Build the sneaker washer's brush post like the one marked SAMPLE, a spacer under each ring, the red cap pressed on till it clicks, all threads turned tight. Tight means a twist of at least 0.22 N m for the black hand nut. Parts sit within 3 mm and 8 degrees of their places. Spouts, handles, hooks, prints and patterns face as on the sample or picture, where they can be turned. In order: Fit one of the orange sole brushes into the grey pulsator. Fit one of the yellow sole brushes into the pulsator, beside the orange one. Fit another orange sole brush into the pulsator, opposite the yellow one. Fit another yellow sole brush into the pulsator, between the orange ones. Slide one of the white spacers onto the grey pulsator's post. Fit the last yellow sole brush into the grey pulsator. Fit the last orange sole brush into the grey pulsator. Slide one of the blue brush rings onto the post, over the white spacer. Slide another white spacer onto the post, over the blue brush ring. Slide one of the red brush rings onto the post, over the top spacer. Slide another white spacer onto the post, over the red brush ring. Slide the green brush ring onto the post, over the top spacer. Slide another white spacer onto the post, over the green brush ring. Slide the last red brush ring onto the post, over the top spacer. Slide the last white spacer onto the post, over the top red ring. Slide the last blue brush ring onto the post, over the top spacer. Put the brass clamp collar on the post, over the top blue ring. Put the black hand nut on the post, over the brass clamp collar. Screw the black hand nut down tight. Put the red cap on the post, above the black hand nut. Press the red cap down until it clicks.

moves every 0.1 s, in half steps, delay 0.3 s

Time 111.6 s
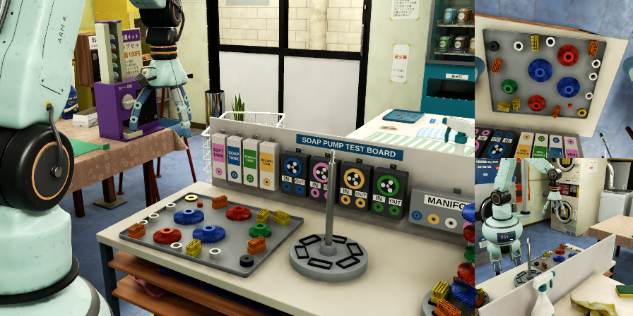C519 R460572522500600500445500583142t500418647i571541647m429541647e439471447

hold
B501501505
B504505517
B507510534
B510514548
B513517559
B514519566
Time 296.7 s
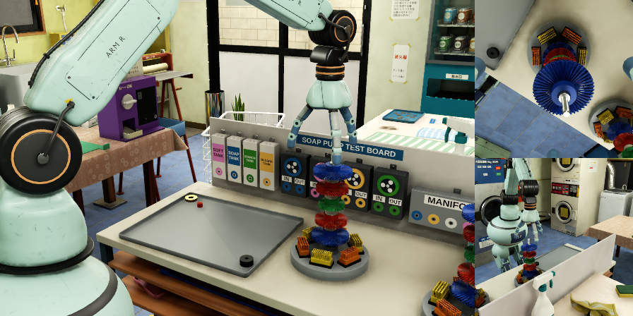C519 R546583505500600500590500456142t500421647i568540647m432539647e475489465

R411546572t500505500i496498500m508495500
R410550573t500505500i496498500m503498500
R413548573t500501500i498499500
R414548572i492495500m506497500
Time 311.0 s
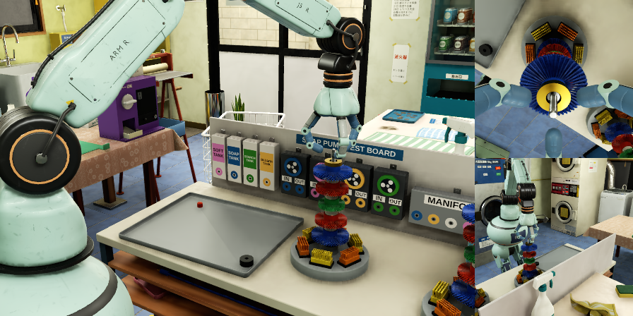C519 R551586502500600500590500456050t500467634i529517634m471516634e479492464

Rt500477499i519511499m482511499
hold
hold
hold
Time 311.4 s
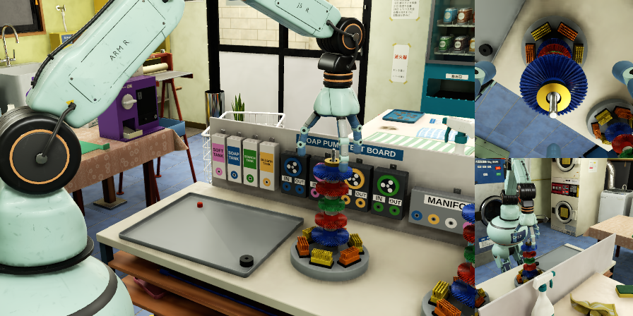C519 R551586502500600500590500456137t500424648i566538648m434538648e479492464

R500492500
R497486500t500506500i495497500m505497500
R490488498t500512500i489494500m510494500
R482492498500498500500t500511500m510494500
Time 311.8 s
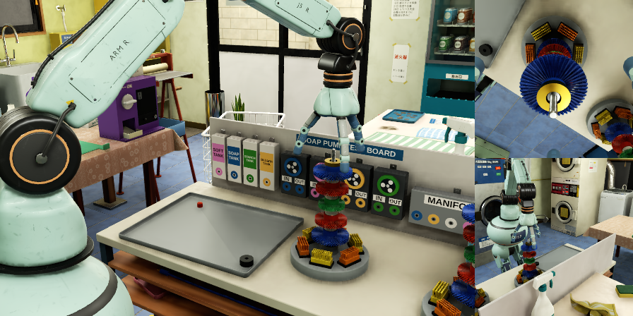C519 R551586502500600500590500456142t500418647i571541647m429541647e479492464

R472494496500494500500t500509499i491495499m509495499
R463500495500492500500t500506500i491495500m509495500
R461502495500486500500t500505500i490494500m510495500
R461506495500480500500t500506500i490494500m510494500
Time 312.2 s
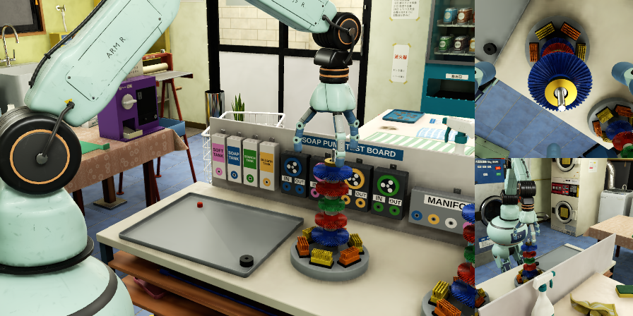C519 R548584501500600500590500457124t500430647i561535647m440535647e477489464

R462510497500478500500t500507500i490494500m510494500
R462512497499476501500t500508500i490494500m510494500
R462514497499472501500t500508500i490494500m510494500
R462516497501470501500t500508500i490494500m510494500
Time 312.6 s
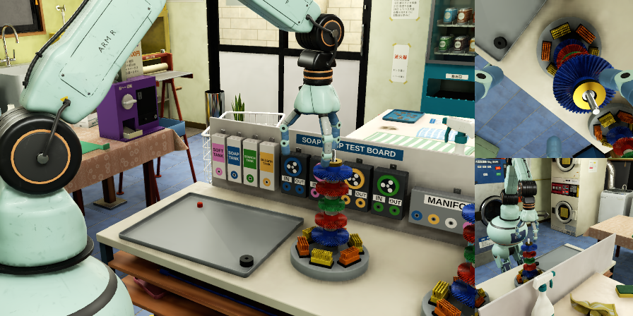C519 R540585500501600500595499468101t500438647i549528647m452528647e471484462

R460520498501468501500t500509500i490494500m510494500
R462522499500466500500t500509500i490494500m511494500
R463522498500464500500t500511500i489494500m511494500
R466522498500464500500t500512500i495497500m505497500
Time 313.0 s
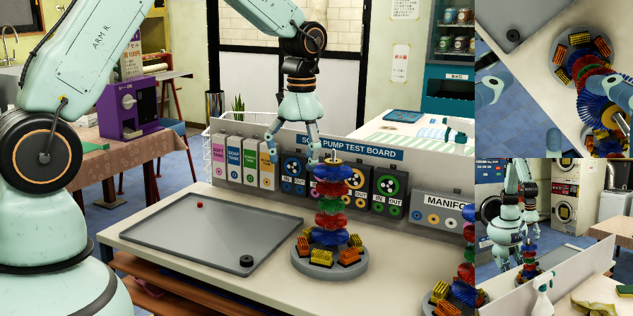C519 R532587500500600500599500486079t500447647i538522647m462522647e467481462

R467522500500466500500t500512500i495497500m505497500
R469524498500466500500t500513500i497498500
R470524500500466500500t500502499i495497499m505497499
R470524500500466503500t500506497i489494496m510494496
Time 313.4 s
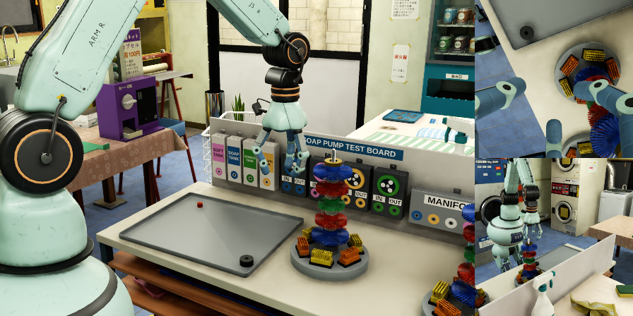C519 R523593500501600500599499517051t500462647i527516647m474515647e464479462

R473526500500464503500t500503499i497498499m503498499
R473526500500464500500t500509499i494496498m506496498
R473526500500466500500t500511498i491495496m509495496
R474526501500466500500t500499502i505503502m494503502
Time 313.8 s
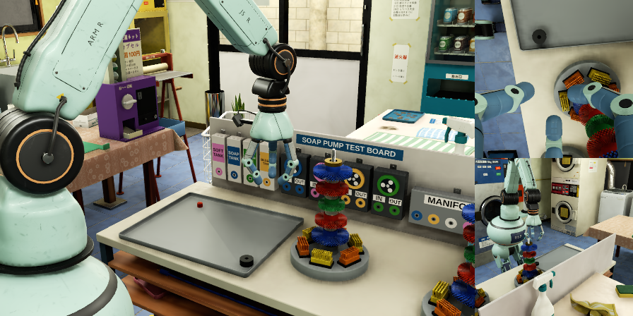C519 R517598500500600500591500542033t500471645i519511645m481511645e462479462

R476528500500466500500t500495502
R477530499501466501500
R482532500501464501500
R482534500500464500500
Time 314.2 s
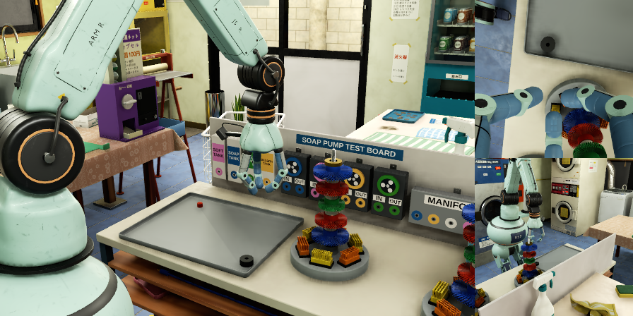C519 R511604500500600499576500565026t500477646i517510645m483510645e461479464

R483536502500466500500
R484538501500466500500
R489538499500466500500
R489542499500466500500
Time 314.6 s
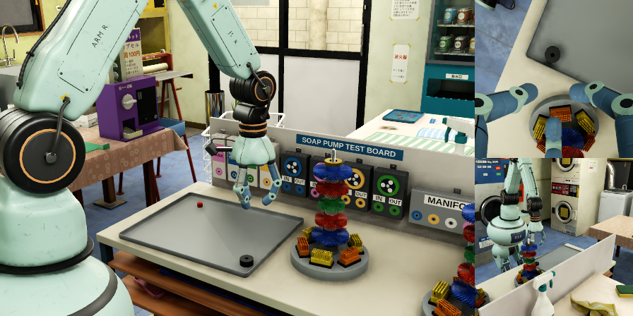C519 R507612500500600500556500583038t500473647i523513647m476513647e462481466

R490544501500466500500
R492546500500466500500
R494546500503470500500
R496544501503474500500
